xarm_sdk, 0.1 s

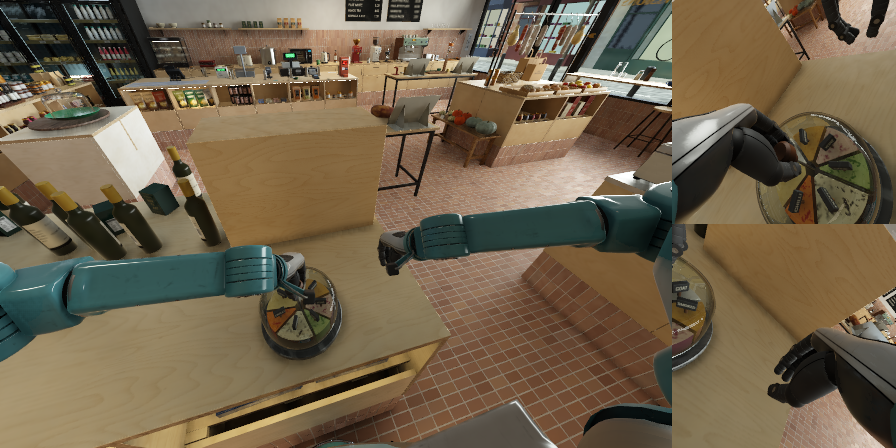R 423 -247 150, 0 0 -100, 100 1 0, 15, tips 15 32 124, 21 62 126, 4 61 125. L 427 -17 139, -3 -2 -100, -92 40 1, 17, tips 15 -28 124, 21 -61 126, 4 -59 125. Base. Camera 114 -23 600, 73 -21 -65, -27 -96 0
right.set_servo_cartesian([422.5, -247.3, 150.4, 179.7, 0.2, 90.4])
right.set_gripper_position(134)
right.move_thumb(15.2, 31.6, 124.5)
right.move_index(20.8, 62.1, 125.5)
right.move_middle(4.3, 61.5, 125.0)
left.set_servo_cartesian([426.9, -16.6, 139.0, 179.2, -1.8, -113.3])
left.set_gripper_position(152)
left.move_thumb(15.0, -28.1, 124.4)
left.move_index(21.1, -61.1, 125.8)
left.move_middle(3.9, -59.5, 124.9)
base.move(0.0, 0.0, 0.0)

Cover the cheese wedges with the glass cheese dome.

right.set_servo_cartesian([422.3, -247.2, 150.6, 179.7, 0.2, 90.4])
right.move_thumb(15.2, 31.1, 124.4)
right.move_index(20.7, 62.2, 125.5)
left.set_servo_cartesian([426.9, -16.6, 133.0, 179.2, -1.8, -113.3])
left.set_gripper_position(24)
left.move_thumb(16.0, -32.2, 123.4)
left.move_index(21.1, -58.0, 124.8)
left.move_middle(3.9, -58.5, 124.9)
